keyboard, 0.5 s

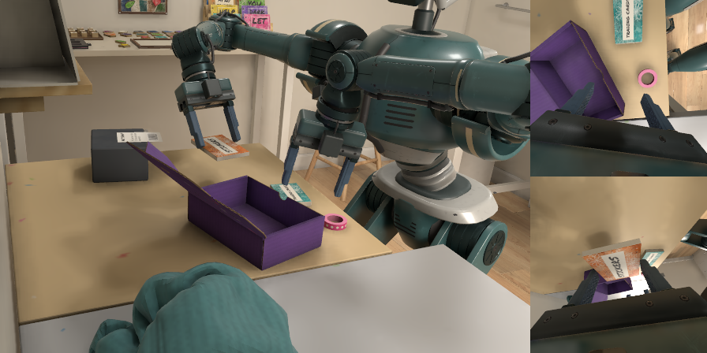R -69 382 1086, 35 81 -48, 82 -2 57, 74. L 110 381 889, -17 98 12, 99 17 1, 83. Base. Camera 1275, 3 39 92, 100 -7 0

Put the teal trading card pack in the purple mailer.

R> d15 r2 s107 q2 x4 L> a16 f34 w94 i15 q11 l4
